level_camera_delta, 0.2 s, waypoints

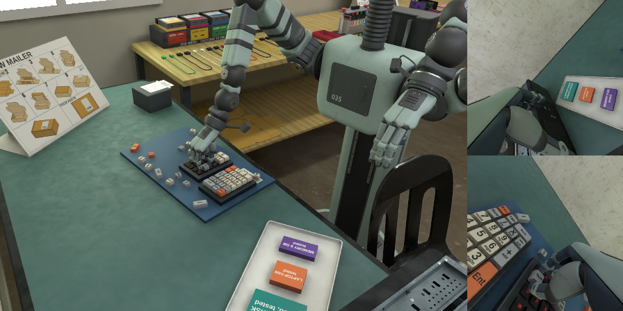R -76 636 923, 0 100 1, -74 1 -67, 10, tips 12 22 105, 13 52 106, 5 37 58, -8 35 51. L 299 377 608, 0 100 0, 74 0 67, 81, tips 13 10 103, 18 -89 104, 3 -89 105, -11 -90 102. Base. Camera 686, 1 55 84, 100 -2 0

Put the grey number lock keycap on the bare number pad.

R500500500500500500503t500498500i499503500m500500500r500500500 L500500500500500500500 B500500500
